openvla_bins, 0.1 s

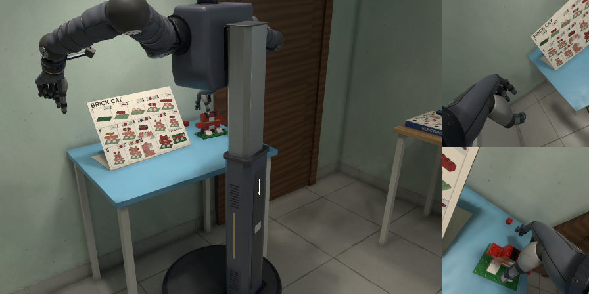R -89 -185 1968, 0 92 39, -52 -33 79, 96, tips 15 -12 123, 23 104 125, 6 101 126, -10 40 66, -21 39 59. L -496 -126 1208, 1 92 39, 58 31 -75, 31, tips 15 -15 124, 15 -78 125, 6 -43 74, -10 -40 66, -21 -40 59. Base. Camera 722, -1 -92 -39

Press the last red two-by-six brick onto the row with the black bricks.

128 128 128 128 128 128 255 128 130 128 129 126 128 128 125 128 128 128 128 128 128 128 128 128 128 128 128 128 82 128 128 128 128 128 128 128 128 128 128 128 128 128 128 128 128 128 128
